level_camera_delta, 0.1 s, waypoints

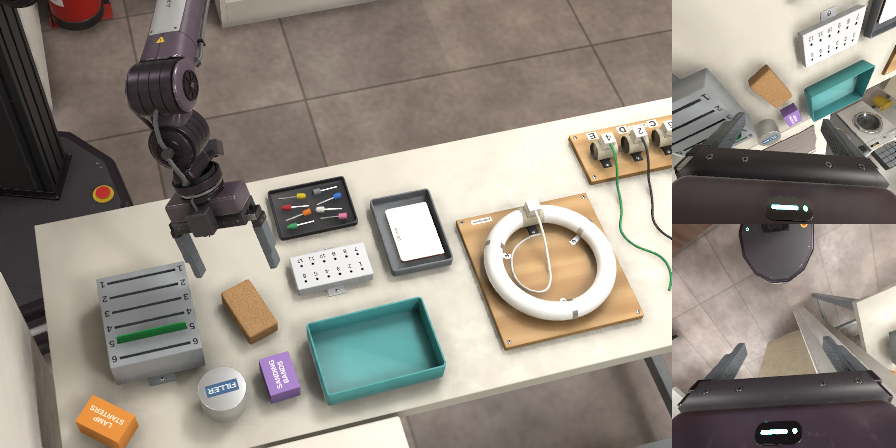R -704 1132 912, 0 100 0, 100 0 -9, 110. L -119 1271 759, 33 85 -42, 91 -40 -9, 110. Base. Camera 1395, 2 84 55, 100 -2 0

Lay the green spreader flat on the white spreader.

R500500499500500500500 L392510446466469540500 B501500500
